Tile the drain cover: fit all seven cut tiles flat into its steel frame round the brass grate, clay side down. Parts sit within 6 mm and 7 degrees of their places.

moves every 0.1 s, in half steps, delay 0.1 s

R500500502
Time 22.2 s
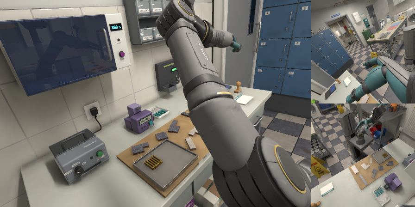C525 R547519384520536591594521471081t513490603i518589604m503590605e529550291

B501496494
B502487480
B504476462
B506468448
B506464442
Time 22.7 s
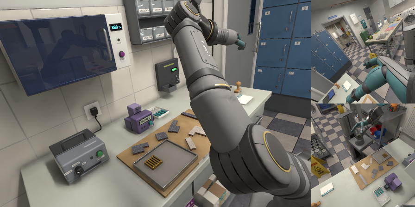C525 R556519394527536589591521464081t513490603i518589604m503590605e531550300

B506466445
B505473456
B503484473
hold
hold
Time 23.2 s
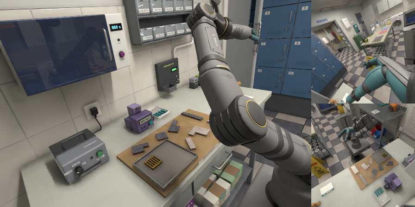C525 R577519412541536584584521450081t513490603i518589604m503590605e537550324

hold
hold
hold
R502500502
R508496500500498500500
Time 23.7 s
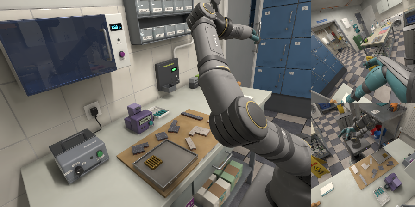C525 R576519411540536584584521451081t513490603i518589604m503590605e537550324

R520492495498496502500e516484484
R536490493496492502500e529472471
R554492494492488502500e545460461
R568500502488484502500e561452458
R576516516482478501500e577446460
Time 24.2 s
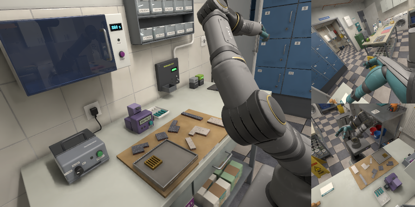C525 R583518409535539585587520455081t513490603i518589604m503590605e542545319

R579540534476474499500e593442465
R572566554470468495500e603442479
R552596575462460489500e610444497
R525628591456450483500e609448519
R491654596451442477500e603454539
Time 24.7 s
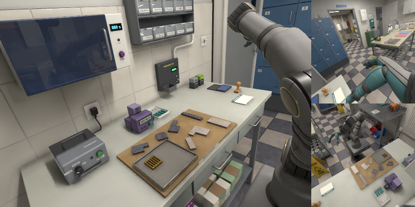C525 R599532419515558580597508475081t513490603i518589604m503590605e564532313

R457674591449436473500e590464558
R426686576449432471500e572474572
R407690553451430469500e552484579
R399684527455428471500e532490577
R400668505459432473500e518496572
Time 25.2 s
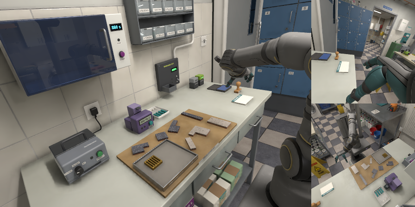C525 R585575436496585552595487529081t513490603i518589604m503590605e584524327

R410644489465440477500
R427616480471452481500
R449584479480466487500
R470548487488480494500
R488520494496490498500
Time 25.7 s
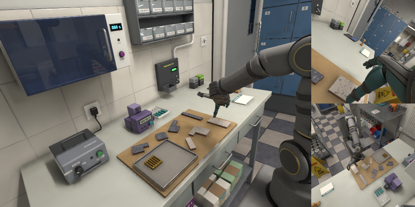C525 R567604433495596527572485567081t513490603i518589604m503590605e585524341

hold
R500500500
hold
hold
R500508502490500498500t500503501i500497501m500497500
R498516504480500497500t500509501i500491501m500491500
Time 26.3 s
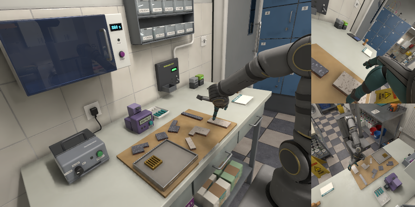C525 R566606432494596527570485570081t513490603i518589604m503590605e585524341

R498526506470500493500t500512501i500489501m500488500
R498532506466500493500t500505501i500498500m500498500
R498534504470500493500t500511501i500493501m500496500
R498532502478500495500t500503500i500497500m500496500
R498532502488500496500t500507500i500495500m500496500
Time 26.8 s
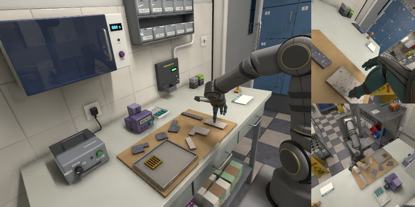C525 R566612432498600505570497571067t513501605i518579606m503581605e585526351

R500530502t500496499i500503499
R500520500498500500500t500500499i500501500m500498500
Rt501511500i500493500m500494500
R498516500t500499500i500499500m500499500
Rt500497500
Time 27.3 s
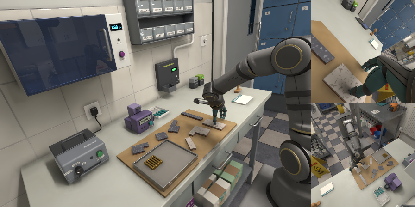C525 R566615432499600499570502571058t513505604i518575606m504575605e585527355

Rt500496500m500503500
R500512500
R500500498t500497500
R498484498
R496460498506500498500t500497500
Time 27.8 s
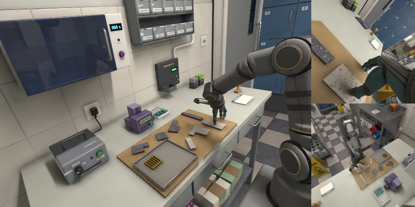C525 R566615432498600498570502571060t513503604i518576606m504576605e585527355

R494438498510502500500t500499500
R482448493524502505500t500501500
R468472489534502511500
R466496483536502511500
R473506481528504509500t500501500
